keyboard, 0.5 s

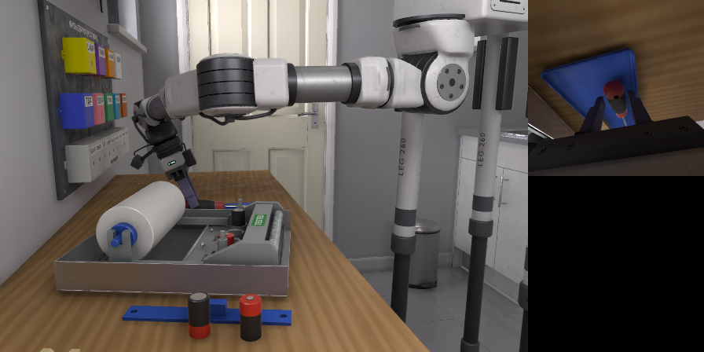R -169 245 997, 38 92 5, -12 0 99, 41. Base. Camera 278, 0 19 98, 100 1 0

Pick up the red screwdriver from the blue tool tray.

> f10 x7
